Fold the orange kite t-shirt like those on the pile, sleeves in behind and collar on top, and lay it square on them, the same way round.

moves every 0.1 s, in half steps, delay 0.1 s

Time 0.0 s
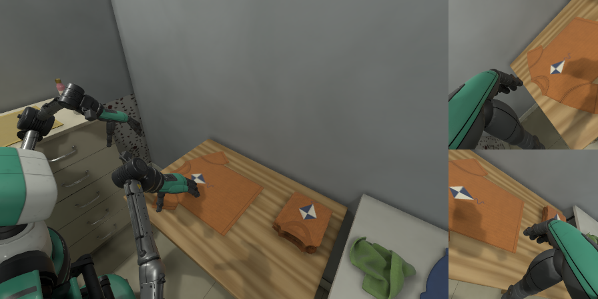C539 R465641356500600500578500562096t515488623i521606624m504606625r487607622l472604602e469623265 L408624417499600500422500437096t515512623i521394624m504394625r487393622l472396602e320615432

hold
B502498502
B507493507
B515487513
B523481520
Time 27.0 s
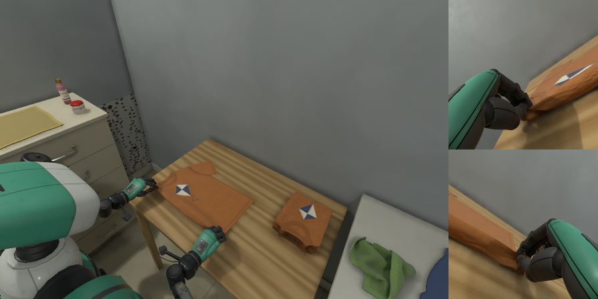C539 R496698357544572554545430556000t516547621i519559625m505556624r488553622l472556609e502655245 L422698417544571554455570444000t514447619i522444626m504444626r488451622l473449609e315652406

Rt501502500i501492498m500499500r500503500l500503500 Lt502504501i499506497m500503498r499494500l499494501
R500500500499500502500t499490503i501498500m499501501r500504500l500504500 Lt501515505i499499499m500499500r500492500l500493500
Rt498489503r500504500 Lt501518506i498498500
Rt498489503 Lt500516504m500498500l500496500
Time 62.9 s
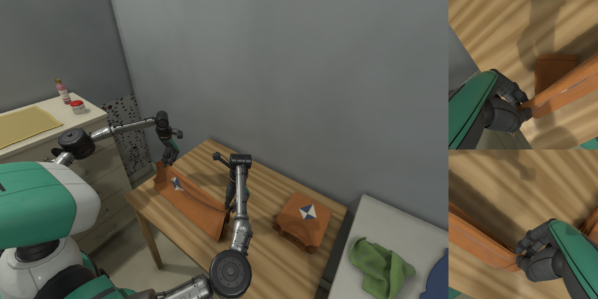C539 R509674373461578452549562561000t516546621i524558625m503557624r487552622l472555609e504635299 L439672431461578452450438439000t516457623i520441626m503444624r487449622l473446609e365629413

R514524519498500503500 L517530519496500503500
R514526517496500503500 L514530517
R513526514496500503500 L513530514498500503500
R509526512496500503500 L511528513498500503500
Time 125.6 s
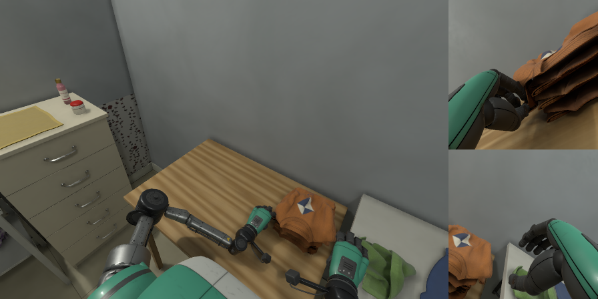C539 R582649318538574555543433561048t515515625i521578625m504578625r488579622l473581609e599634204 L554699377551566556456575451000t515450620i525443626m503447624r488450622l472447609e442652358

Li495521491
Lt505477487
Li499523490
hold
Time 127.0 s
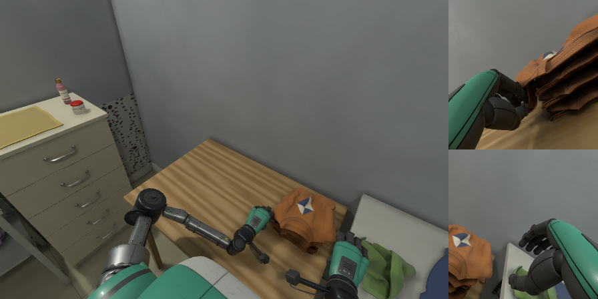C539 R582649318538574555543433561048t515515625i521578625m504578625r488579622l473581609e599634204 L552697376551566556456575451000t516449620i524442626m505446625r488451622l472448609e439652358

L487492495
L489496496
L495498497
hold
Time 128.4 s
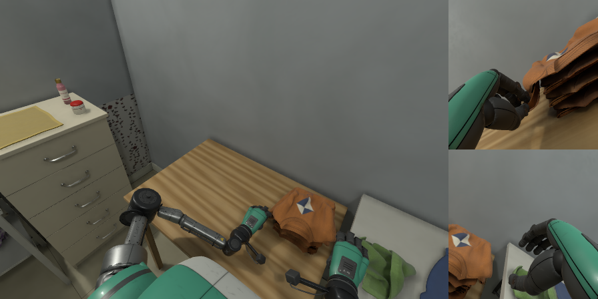C539 R582649318538574555543433561048t515515625i521578625m504578625r488579622l473581609e599634204 L547695376550566556456575451000t516449620i524442626m505446625r488451622l472448609e435651357

L489478508e484484500
L491476509e487484499
L492476507e485486498
L493472505e485490498
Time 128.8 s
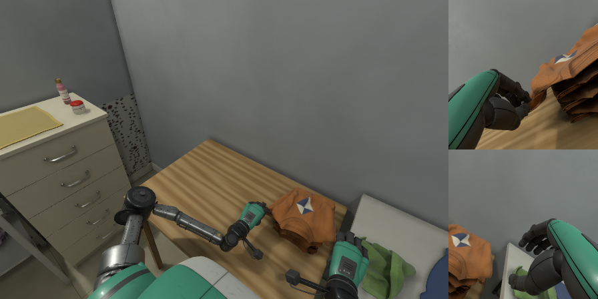C539 R582649318538574555543433561048t515515625i521578625m504578625r488579622l473581609e599634204 L546691378550566556456575451000t516449620i524442626m505446625r488451622l472448609e432648357

L494472503e487488499
L496472503e491488500
L500466504499502502500e489484499
L500464504e489482499
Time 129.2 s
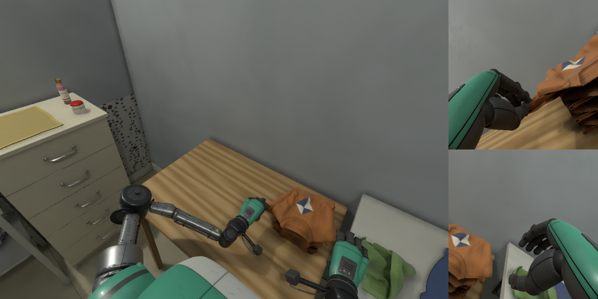C539 R582649318538574555543433561048t515515625i521578625m504578625r488579622l473581609e599634204 L545685378550566555456575451000t516449620i524442626m505446625r488451622l472448609e430646357

L500460504499500502500
L501458503498500503500
L503454504496500503500
L503452504496500503500
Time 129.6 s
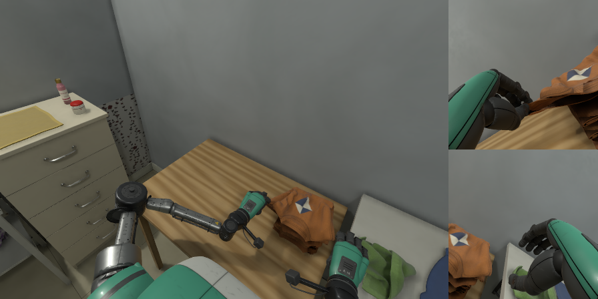C539 R582649318538574555543433561048t515515625i521578625m504578625r488579622l473581609e599634204 L545676379549568554454573450000t516449620i524442626m505446625r488451622l472448609e428642357

L504454505
L503470502
hold
hold
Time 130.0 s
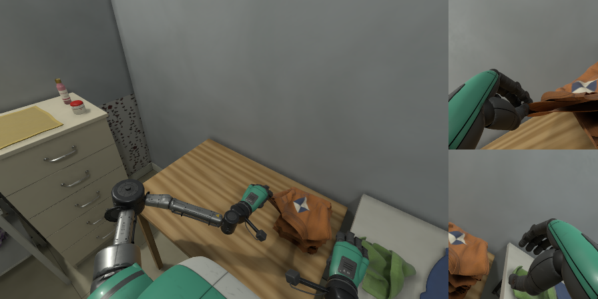C539 R582649318538574555543433561048t515515625i521578625m504578625r488579622l473581609e599634204 L546669380549569553453572449000t516449620i524442626m505446625r488451622l472448609e427639357

hold
hold
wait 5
L505478503499500502500
L510458506498502503500e507476499
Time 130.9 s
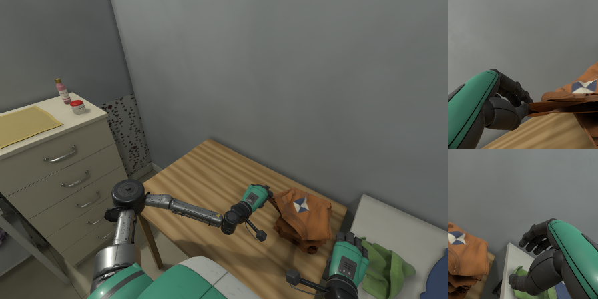C539 R582649318538574555543433561048t515515625i521578625m504578625r488579622l473581609e599634204 L546669380548569553453572449000t516449620i524442626m505446625r488451622l472448609e427639357

L512448507e503472499
L512450507497502501500e505476498
L512450507497502501500
L512448507498502503500
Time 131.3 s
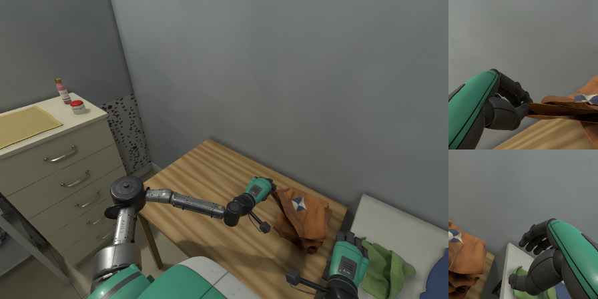C539 R582649318538574555543433561048t515515625i521578625m504578625r488579622l473581609e599634203 L548660382548571552452571448000t516449620i524442626m505446625r488451622l472448609e428634356

L510448506
L509446505499502502500
L509446505497502501500
L509446505497502501500e509470496
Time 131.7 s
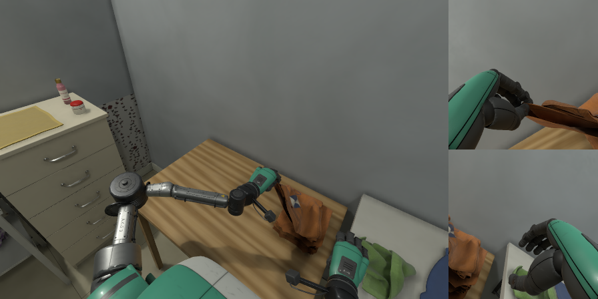C539 R582649318538574555543433561048t515515625i521578625m504578625r488579622l473581609e599634203 L551649383547573550450569448000t516449620i524442626m505446625r488451622l472448609e430630356

L507446504
L505444503498502503500
L504444505
L503444502
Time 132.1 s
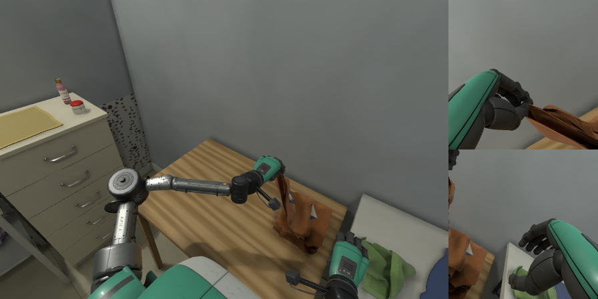C539 R582649318538574555543433561048t515515625i521578625m504578625r488579622l473581609e599634204 L552638384547574548448567447000t516449620i524442626m505446625r488451622l472448609e431625355

L503444502
L503442504499500502500
L503442502e509470491
L503440502
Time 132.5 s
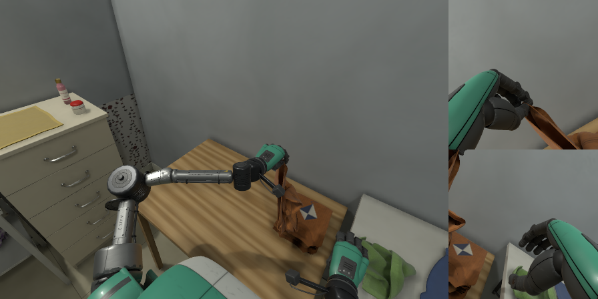C539 R582649318538574555543433561048t515515625i521578625m504578625r488579622l473581609e599634204 L553625385546575547447566446000t516449620i524442626m505446625r488451622l472448609e434619354

L501440503
L501440503499500502500
R500500500 L501438503
L502438501
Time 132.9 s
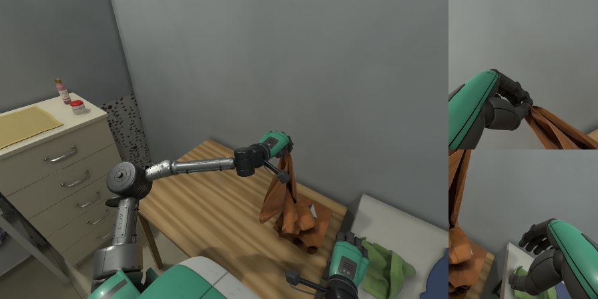C539 R582649318538574555543433561048t515515625i521578625m504578625r488579622l473581609e599634204 L554612386545576547446565446000t516449620i524442626m505446625r488451622l472448609e436614352

L502438501e511472488
L500442500498500499500
L497462501
hold
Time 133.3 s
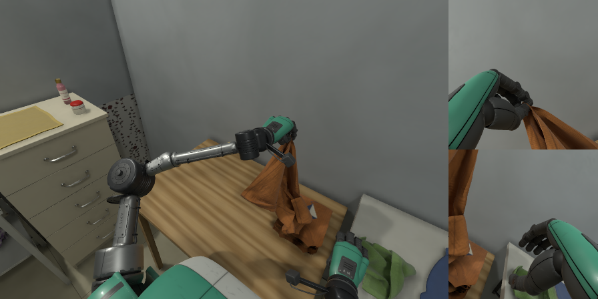C539 R582649318538574555543433561048t515515625i521578625m504578625r488579622l473581609e599634204 L554599386545576546447565445000t516449620i524442626m505446625r488451622l472448609e439609350

L500498500
hold
hold
hold
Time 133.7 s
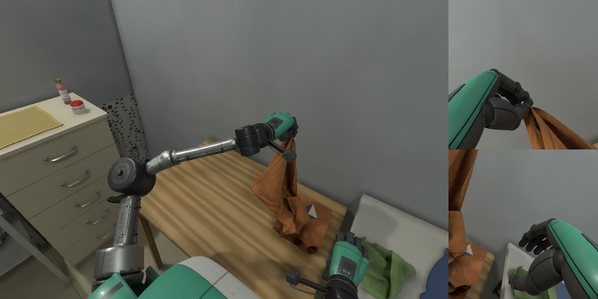C539 R582649318538574555543433561048t515515625i521578625m504578625r488579622l473581609e599634204 L554599386545576546447565445000t516449620i524442626m505446625r488451622l472448609e439609350

hold
hold
hold
hold
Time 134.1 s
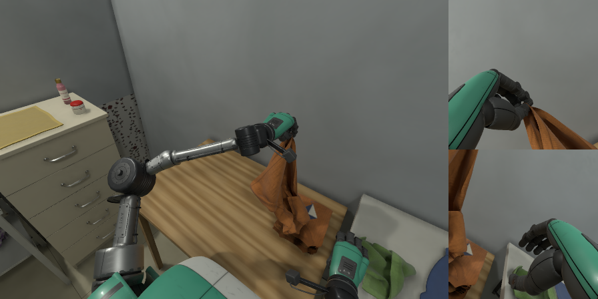C539 R582649318538574555543433561048t515515625i521578625m504578625r488579622l473581609e599634204 L554599386545576546447565445000t516449620i524442626m505446625r488451622l472448609e439609350

L498500499499500502500
hold
L500498500
hold
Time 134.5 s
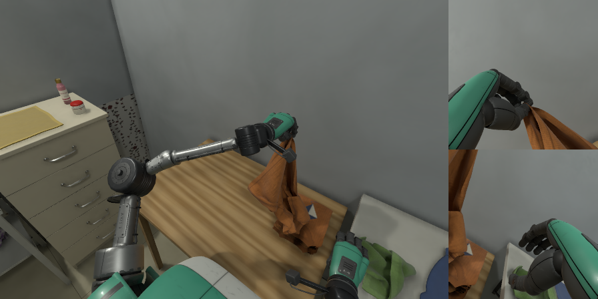C539 R582649318538574555543433561048t515515625i521578625m504578625r488579622l473581609e599634204 L554599386545577546446564445000t516449620i524442626m505446625r488451622l472448609e439609350

hold
hold
hold
hold
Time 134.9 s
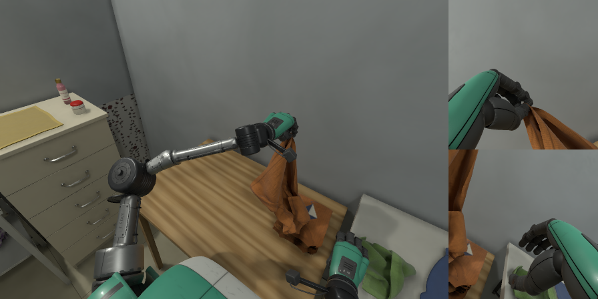C539 R582649318538574555543433561048t515515625i521578625m504578625r488579622l473581609e599634204 L554599386545577546446564445000t516449620i524442626m505446625r488451622l472448609e439609350

hold
hold
hold
hold
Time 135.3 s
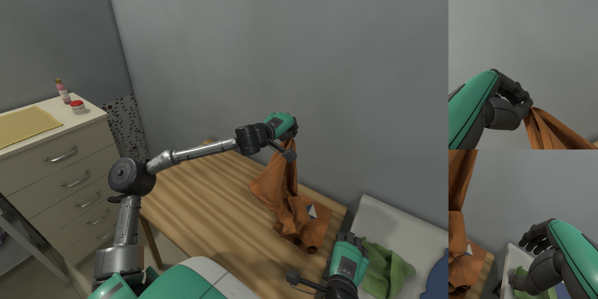C539 R582649318538574555543433561048t515515625i521578625m504578625r488579622l473581609e599634204 L554599386545577546446564445000t516449620i524442626m505446625r488451622l472448609e439609350

hold
hold
hold
L501474494503502499500
L502448488504504497500
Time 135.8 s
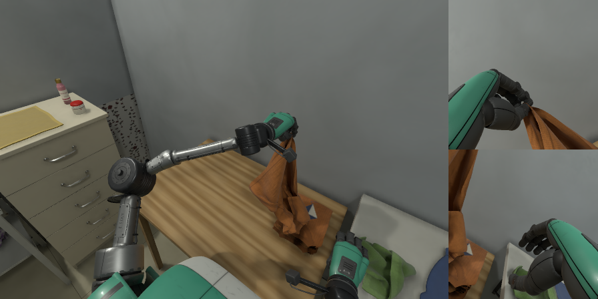C539 R582649318538574555543433561048t515515625i521578625m504578625r488579622l473581609e599634204 L554599386545577546446564445000t516449620i524442626m505446625r488451622l472448609e440609350

L503438486505504496500
L503440486503504495500
L501440487503504495500e509480489
L500442488504506497500e508476486
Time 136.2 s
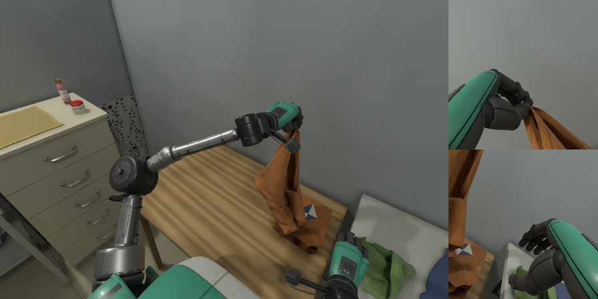C539 R582649318538574555543433561048t515515625i521578625m504578625r488579622l473581609e599634203 L555586384548574546446567448000t516449620i524442626m505446625r488451622l472448609e442605348

L497444489504506497500
L497446489505504496500
L498448492503504495500
L496448495503504495500
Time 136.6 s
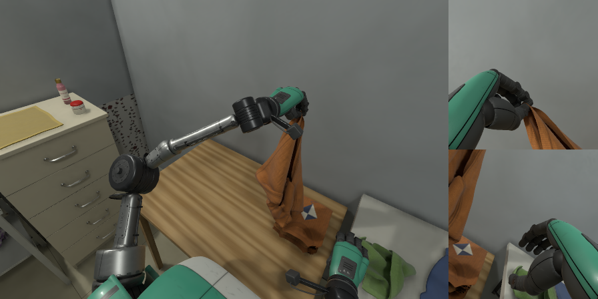C539 R582649318538574555543433561048t515515625i521578625m504578625r488579622l473581609e599634204 L555574382552572546446569452000t516449620i524442626m505446625r488451622l472448609e444601346

R498496499501496498500 L494448494505506496500
R499494497501494498500 L492450493
R497490496503492499500 L490452492502504497500
R496486495503492499500 L490454492502504497500e504484489
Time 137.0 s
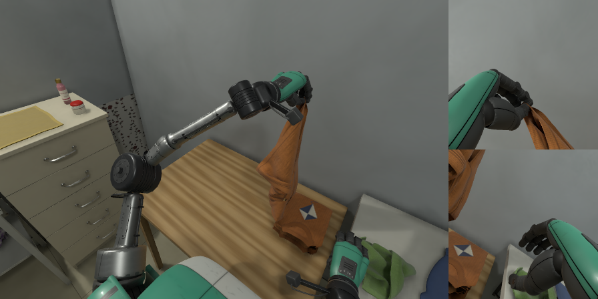C539 R582649318537574556541433561048t515515625i521578625m504578625r488579622l473581609e599635202 L554565381555570546446571455000t516449620i524442626m505446625r488451622l472448609e446599344

R493482496503492499500 L490454494503504495500e502484488
R493476496503492499500 L489454496503504495500e505484487
R491474495501490498500 L489458496504504497500
R492470493501490498500 L489456496504504497500
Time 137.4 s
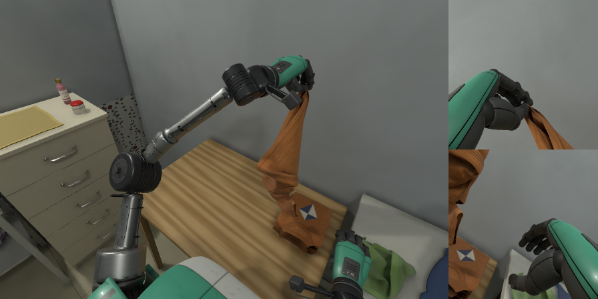C539 R581645318534572560536431563048t515515625i521578625m504578625r488579622l473581609e598634198 L552554380558567545447574458000t516449620i524442626m505446625r488451622l472448609e447595341

R490470492503492499500 L487458495502504497500
R490466494503492499500 L484460496502504497500
R490466494503492499500 L483460497502504497500
R490466494503492499500e494484485 L485464498502502497500
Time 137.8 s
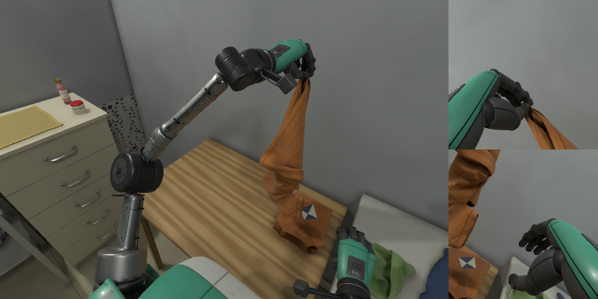C539 R579638316530571563531430564048t515515625i521578625m504578625r488579622l473581609e597633195 L549545379561566545447576461000t516449620i524442626m505446625r488451622l472448609e449593339

R493478496501494498500e495488493 L490478497502502497500
hold
hold
R500500500
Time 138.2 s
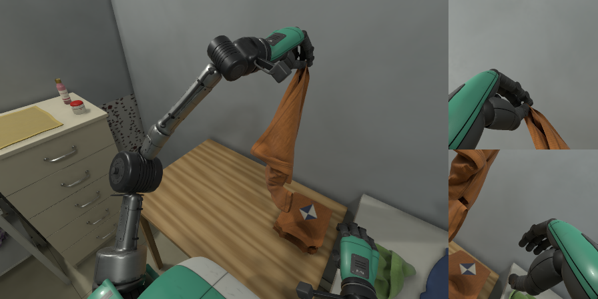C539 R577634316529571565529429564048t515515625i521578625m504578625r488579622l473581609e597632194 L548542378562564545448577462000t516449620i524442626m505446625r488451622l472448609e449593339

hold
hold
hold
hold
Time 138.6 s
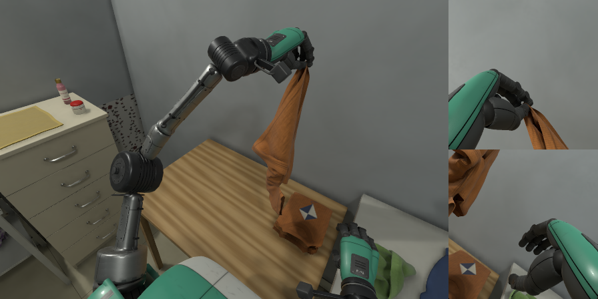C539 R577634316529571565529429564048t515515625i521578625m504578625r488579622l473581609e597632194 L548542378563564545448577463000t516449620i524442626m505446625r488451622l472448609e449593339

hold
hold
L498498499
hold
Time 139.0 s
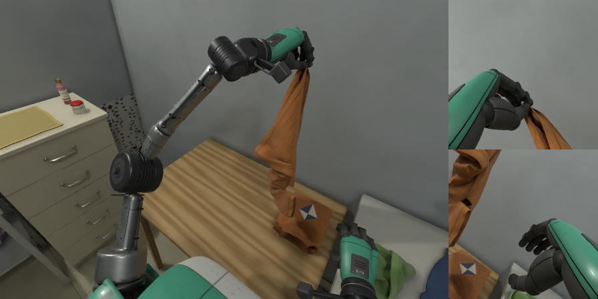C539 R578634316528571565529429564048t515515625i521578625m504578625r488579622l473581609e597632194 L548542379562564545448577462000t516449620i524442626m505446625r488451622l472448609e449593339

hold
hold
hold
hold
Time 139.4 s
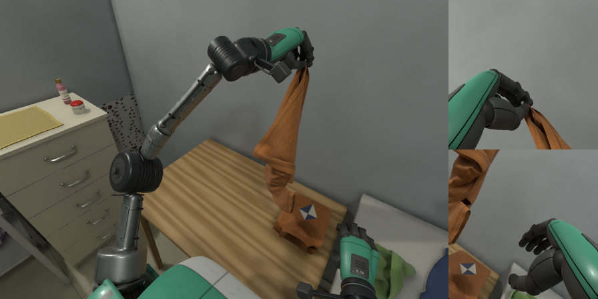C539 R578634316528571565529429564048t515515625i521578625m504578625r488579622l473581609e597632194 L548542379562564545448577462000t516449620i524442626m505446625r488451622l472448609e449593339

hold
hold
hold
B500504500
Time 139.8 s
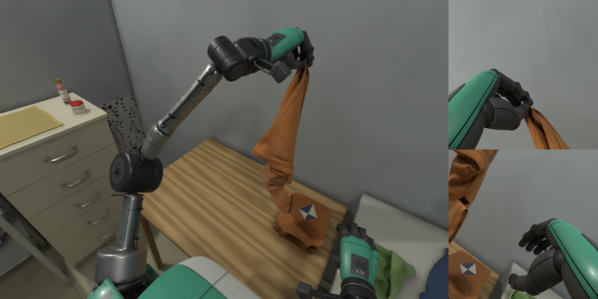C539 R577634316528571565529429564048t515515625i521578625m504578625r488579622l473581609e597632194 L548542379562564545448577462000t516449620i524442626m505446625r488451622l472448609e449593339

B500512500
B500522501
L490500506500500500500 B499531502
B499539502
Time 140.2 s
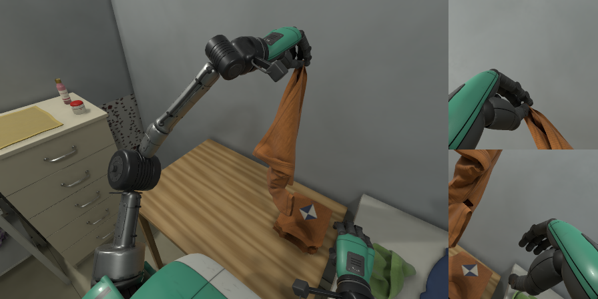C539 R575635318528570565529429564048t515515625i521578625m504578625r488579622l473581609e593632197 L545541381562564545448577463000t516449620i524442626m505446625r488451622l472448609e445593342

B499546502
L497498501 B499552503
B499557503
B499561503
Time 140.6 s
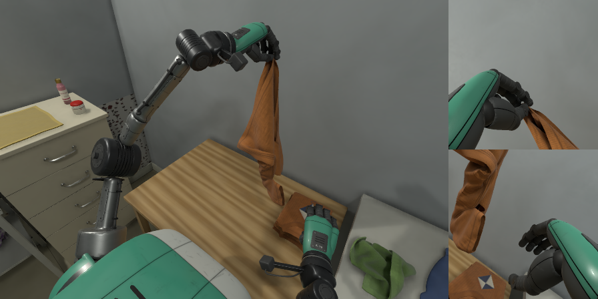C539 R556634334528571565528429565048t515515625i521578625m504578625r488579622l473581609e574632214 L526541396562564546448577462000t516449620i524442626m505446625r488451622l472448609e425592357

B499564503
B499566504
B499567504
B499566504
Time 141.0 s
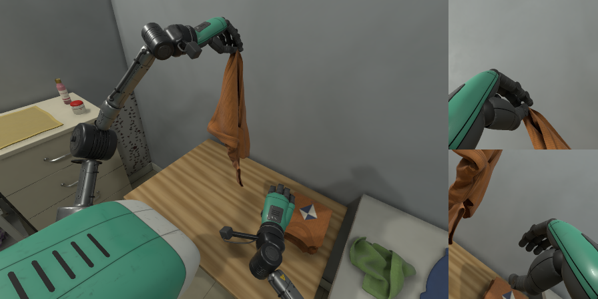C539 R534634353527571565528429565048t515515625i521578625m504578625r488579622l473581609e553632234 L503541415561564546449577462000t516449620i524442626m505446625r488451622l472448609e402592375

B499563503
B499559503
B499555503
B499549503
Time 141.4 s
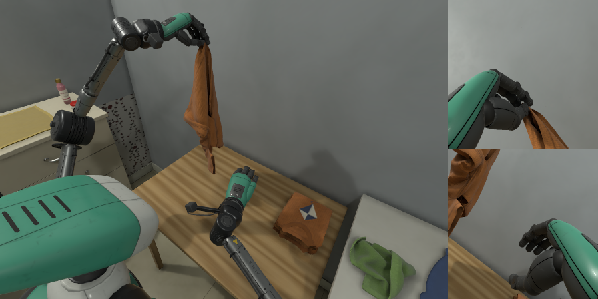C539 R515634369527571566527429565048t515515625i521578625m504578625r488579622l473581609e537632247 L483542430561564546449577461000t516449620i524442626m505446625r488451622l472448609e386592387

B499542502
B499535502
B499527502
B500518501
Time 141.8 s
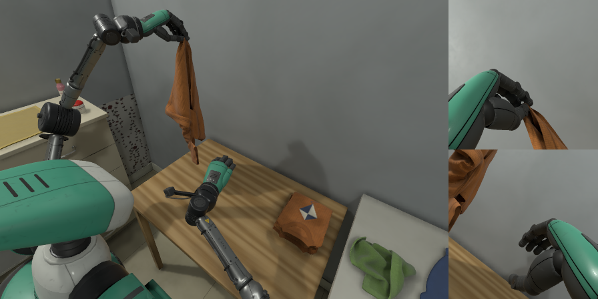C539 R499634381526571566526429565048t515515625i521578625m504578625r488579622l473581609e523632259 L467542443561564547449577461000t516449620i524442626m505446625r488451622l472448609e370593399

B500508500
hold
hold
hold
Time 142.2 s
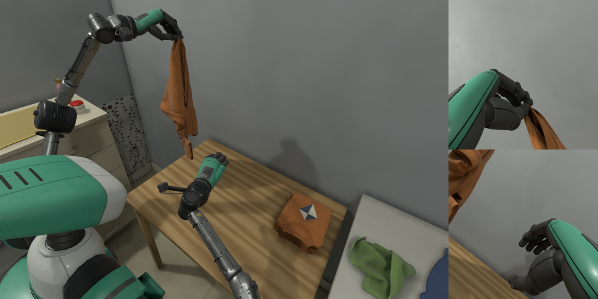C539 R495634384526571566526429566048t515515625i521578625m504578625r488579622l473581609e519632263 L463542446561564547449577461000t516449620i524442626m505446625r488451622l472448609e366593402

hold
hold
hold
hold
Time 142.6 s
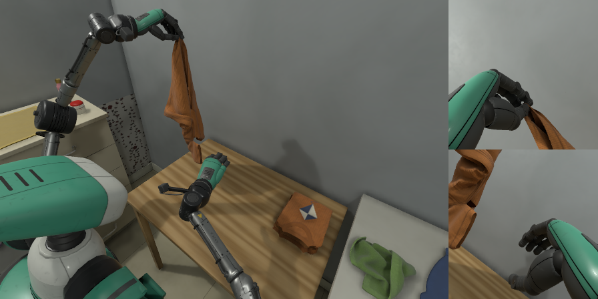C539 R496634384526571566526429565048t515515625i521578625m504578625r488579622l473581609e519632262 L463542445561564547449577461000t516449620i524442626m505446625r488451622l472448609e366592401

hold
hold
hold
hold
